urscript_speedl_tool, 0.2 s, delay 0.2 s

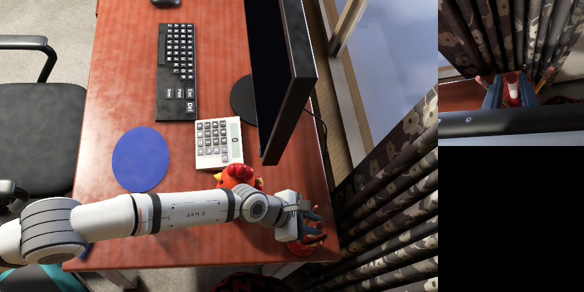R 284 868 243, 82 57 -4, -5 1 -100, 23. Camera 1752, 5 89 46, 100 -6 0

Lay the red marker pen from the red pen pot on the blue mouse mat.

speedl(in_tool([0.000, 0.000, 0.000, 0.00, 0.00, 0.00]), a=5)
rq_move(201)
